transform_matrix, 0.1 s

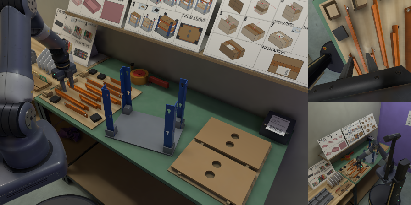R 312 378 101, 0 -1 -100, 94 34 0, 36. Base. Camera 120 -721 817, 43 66 -62, 85 -53 2
matrix: -0.342 0.940 0.001 0.312 0.940 0.342 -0.006 0.378 -0.006 -0.001 -1.000 0.101; gripper: 0.036
base: 0.000 0.000 0.000

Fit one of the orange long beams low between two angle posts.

matrix: -0.356 0.934 -0.005 0.309 0.934 0.356 0.003 0.387 0.004 -0.004 -1.000 0.097
